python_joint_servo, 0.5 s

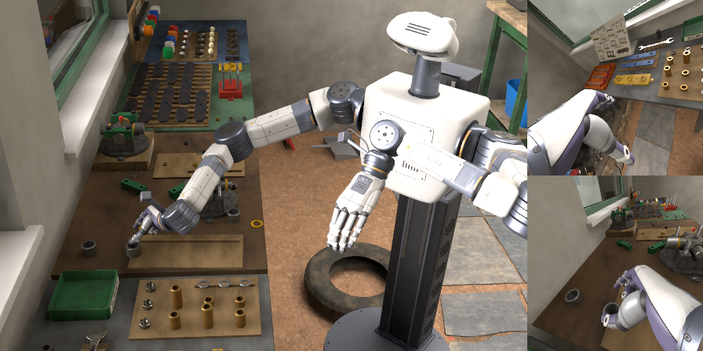R joints 62 44 -73 68 22 -105 172, 624 -526 77, 48 -52 -71, -73 -69 1, 36, tips 15 12 124, 15 81 126, 6 44 74, -10 40 66, -22 39 59. L joints 102 35 -80 123 70 -97 85, 476 73 302, 0 0 -100, -100 0 0, 96, tips 15 12 123, 21 -106 124, 4 -106 125, -13 -107 122, -28 -104 102. Torso joints 682. Base. Camera 1382 618 1085, -64 -56 -52, -66 75 1
right.servo_j([1.082, 0.766, -1.272, 1.179, 0.387, -1.830, 3.003])
right.gripper.move(0.036)
right.move_thumb(0.015, 0.012, 0.124)
right.move_index(0.015, 0.081, 0.126)
right.move_middle(0.006, 0.044, 0.074)
right.move_ring(-0.010, 0.040, 0.066)
right.move_little(-0.022, 0.039, 0.059)
left.servo_j([1.779, 0.612, -1.403, 2.147, 1.223, -1.686, 1.485])
left.gripper.move(0.096)
left.move_thumb(0.015, 0.012, 0.123)
left.move_index(0.021, -0.106, 0.124)
left.move_middle(0.004, -0.106, 0.125)
left.move_ring(-0.013, -0.107, 0.122)
left.move_little(-0.028, -0.104, 0.102)
torso.move(0.682)
base.move(0.000, 0.000, 0.000)

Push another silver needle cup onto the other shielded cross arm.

right.servo_j([0.964, 0.561, -0.975, 0.926, 0.077, -1.859, 3.009])
right.move_thumb(0.015, 0.012, 0.125)
right.move_index(0.015, 0.082, 0.126)
right.move_ring(-0.010, 0.040, 0.065)
right.move_little(-0.021, 0.039, 0.059)
left.servo_j([1.777, 0.613, -1.404, 2.149, 1.221, -1.685, 1.487])
torso.move(0.683)
